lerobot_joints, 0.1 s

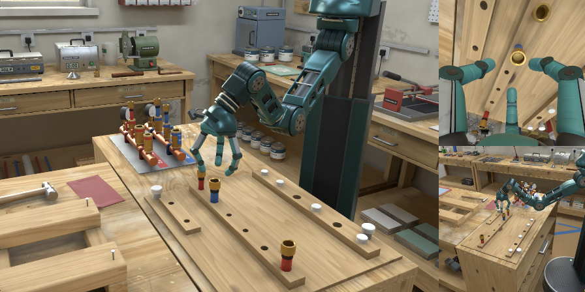R joints 8 50 85 -19 -94 -158, 642 -117 140, 7 -1 -100, -79 61 -6, 59, tips 0 -38 152, 33 19 152, -33 19 152. Torso joints 625. Base. Camera 1510 380 594, -81 -46 -37, -50 87 3
{"j1.pos": 8.1, "j2.pos": 49.9, "j3.pos": 84.7, "j4.pos": -18.6, "j5.pos": -94.1, "j6.pos": -158.3, "grip.pos": 40, "thumb_x.pos": 0.0, "thumb_y.pos": -37.6, "thumb_z.pos": 152.3, "index_x.pos": 32.8, "index_y.pos": 18.9, "index_z.pos": 152.2, "middle_x.pos": -32.8, "middle_y.pos": 18.9, "middle_z.pos": 152.3, "t1.pos": 625.1, "forward.pos": 0.0, "left.pos": 0.0, "turn_left.pos": 0.0}

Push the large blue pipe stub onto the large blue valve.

{"j1.pos": 9.0, "j2.pos": 49.0, "j3.pos": 86.0, "j4.pos": -19.7, "j5.pos": -95.9, "j6.pos": -157.8, "grip.pos": 40, "thumb_x.pos": 0.0, "thumb_y.pos": -37.7, "thumb_z.pos": 152.3, "index_x.pos": 33.1, "index_y.pos": 19.3, "index_z.pos": 152.1, "middle_x.pos": -32.4, "middle_y.pos": 19.2, "middle_z.pos": 152.3, "t1.pos": 625.1, "forward.pos": 0.0, "left.pos": 0.0, "turn_left.pos": 0.0}
